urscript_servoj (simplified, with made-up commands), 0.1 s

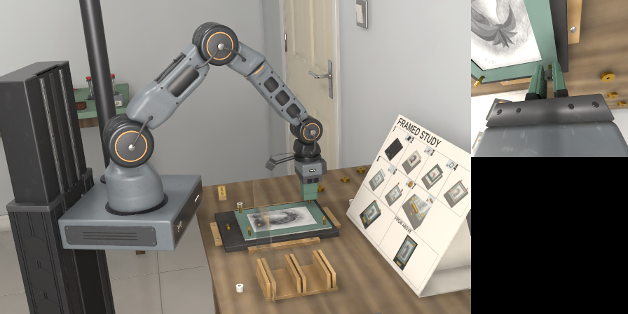R joints -28 43 101 0 36 8, 473 217 51, 1 0 -100, -33 94 0, 14. Torso joints 539. Base. Camera 610 -1325 711, -20 92 -33, 98 19 -8
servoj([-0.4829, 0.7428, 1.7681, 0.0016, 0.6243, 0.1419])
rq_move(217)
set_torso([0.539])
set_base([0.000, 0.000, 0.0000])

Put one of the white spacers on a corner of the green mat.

servoj([-0.4831, 0.7536, 1.7654, 0.0016, 0.6163, 0.1420])
rq_move(255)
set_base([0.000, 0.000, -0.0002])
